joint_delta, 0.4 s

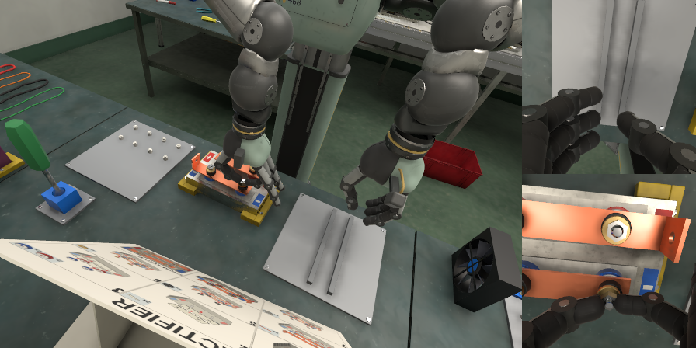R joints 100 0 -111 78 -71 14 68, 541 38 73, 0 0 -100, -18 98 0, 7, tips 0 -13 128, 23 83 144, 0 12 130, -23 84 143. L joints 121 44 -129 106 -67 16 -119, 525 281 139, 1 -2 -100, 6 -100 2, 14, tips 0 16 145, 23 -15 146, 0 -15 147, -23 -15 146. Torso joints 722. Base. Camera 903 200 517, -66 -23 -72, -44 89 12

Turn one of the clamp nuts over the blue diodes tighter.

R499497500494500501811493t500514490i500505496m500476484r500494502 L500500500499500501499499t500500500i500500500m500500500r500500500 B500500500
